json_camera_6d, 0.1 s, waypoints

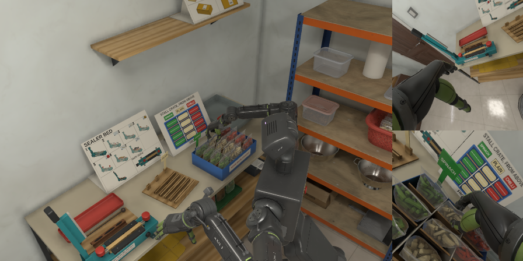R 103 50 2026, 5 80 59, -89 -23 39, 25, tips 15 27 124, 24 67 125, 6 67 125, -10 40 66, -21 39 60. L -63 366 1210, 4 80 60, 93 19 -31, 96, tips 15 12 123, 21 -106 124, 4 -106 125, -13 -107 122, -28 -104 102. Base. Camera 1361, -4 -80 -60
{"right": {"position": [0.103, 0.050, 2.026], "rotation": [-0.454, 0.547, -0.703, -0.890, -0.233, 0.393], "gripper": 0.025, "thumb": [0.015, 0.027, 0.124], "index": [0.024, 0.067, 0.125], "middle": [0.006, 0.067, 0.125], "ring": [-0.010, 0.040, 0.066], "little": [-0.021, 0.039, 0.060]}, "left": {"position": [-0.063, 0.366, 1.210], "rotation": [0.366, -0.569, 0.736, 0.930, 0.193, -0.313], "gripper": 0.096, "thumb": [0.015, 0.012, 0.123], "index": [0.021, -0.106, 0.124], "middle": [0.004, -0.106, 0.125], "ring": [-0.013, -0.107, 0.122], "little": [-0.028, -0.104, 0.102]}, "base": [0.000, 0.000, 0.000]}

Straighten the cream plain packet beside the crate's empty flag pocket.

{"right": {"position": [0.103, 0.050, 2.025], "rotation": [-0.447, 0.550, -0.706, -0.893, -0.230, 0.386], "gripper": 0.025, "thumb": [0.014, 0.027, 0.124], "index": [0.024, 0.067, 0.125], "middle": [0.006, 0.068, 0.125], "ring": [-0.010, 0.040, 0.066], "little": [-0.021, 0.039, 0.059]}, "left": {"position": [-0.063, 0.367, 1.210], "rotation": [0.366, -0.569, 0.736, 0.930, 0.193, -0.313], "gripper": 0.096, "thumb": [0.015, 0.012, 0.123], "index": [0.021, -0.106, 0.124], "middle": [0.004, -0.106, 0.125], "ring": [-0.013, -0.107, 0.122], "little": [-0.028, -0.104, 0.102]}, "base": [0.000, 0.000, 0.000]}
